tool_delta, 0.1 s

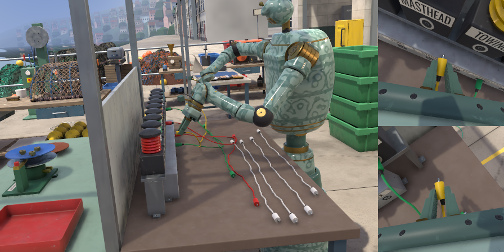R -27 433 2199, -55 81 17, 30 0 95, 16. L -71 438 1596, -56 82 -14, -25 -1 97, 16. Base. Camera 593, -2 25 97, 100 7 0

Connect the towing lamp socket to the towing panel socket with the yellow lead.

R477455477504499495484 L510508493491500512484 B500500500
